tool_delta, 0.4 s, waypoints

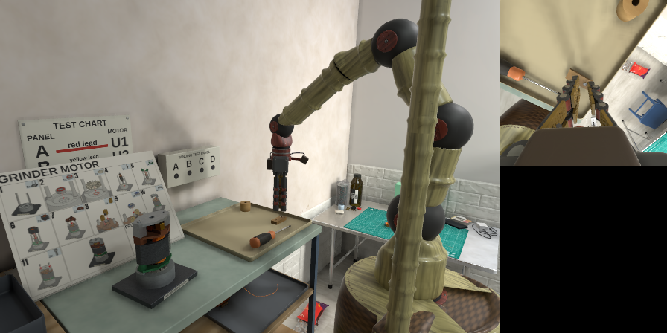R 105 375 1037, 0 100 -2, 12 2 99, 16. Camera 440, 0 22 97, 100 0 0

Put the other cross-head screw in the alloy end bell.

R501502530499500500500
